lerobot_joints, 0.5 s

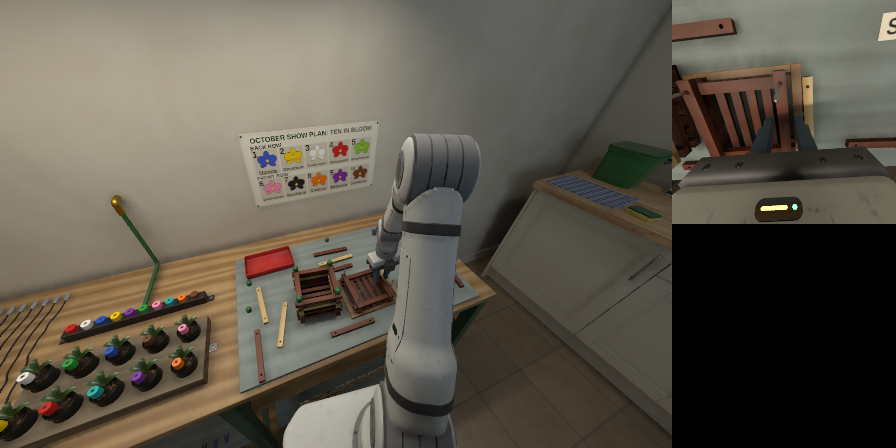R joints 19 28 120 0 32 -27, 485 -145 69, 0 0 -100, 13 -99 0, 29. Torso joints 502. Camera 9 131 726, 77 -17 -62, -22 -98 0
{"j1.pos": 18.9, "j2.pos": 28.1, "j3.pos": 120.1, "j4.pos": 0.1, "j5.pos": 31.9, "j6.pos": -26.6, "grip.pos": 26, "t1.pos": 502.2}

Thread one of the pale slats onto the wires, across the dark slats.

{"j1.pos": 10.6, "j2.pos": 18.3, "j3.pos": 119.7, "j4.pos": 0.1, "j5.pos": 42.1, "j6.pos": -18.9, "grip.pos": 26, "t1.pos": 502.2}
